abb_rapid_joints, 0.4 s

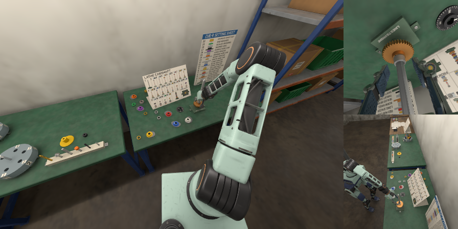R joints 29 54 19 98 49 -7 -67, 681 -145 127, 57 -5 -82, 9 100 0, 56. Torso joints 433. Base. Camera -4 131 803, 62 -4 -78, -6 -100 0
MoveAbsJ [28.9,53.7,18.7,98.3,48.5,-7.3,-67.2], vmax, fine, tool0;
g_MoveTo 55.9;
Set_torso [432.9];
Set_base [0.0,0.0,0.0];

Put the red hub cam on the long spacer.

MoveAbsJ [25.6,40.4,17.5,112.2,52.2,-7.3,-64.2], vmax, fine, tool0;
